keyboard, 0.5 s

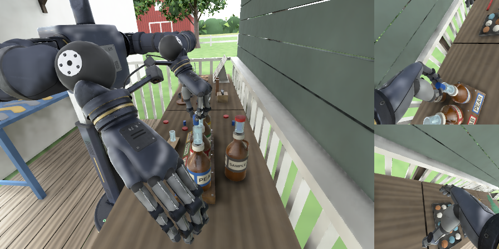R -51 235 192, 0 100 0, 76 0 -65, 96, tips 15 -26 115, 21 120 115, 4 120 116, -13 121 113, -28 116 93. L 14 241 499, 0 100 -1, -75 0 67, 12, tips 15 -31 124, 24 -58 126, 7 -59 125, -10 -41 61, -22 -40 55. Base. Camera 583, -3 48 88, 100 6 0

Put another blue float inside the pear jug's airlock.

L> d5 f22 s2 k1 j1 x12
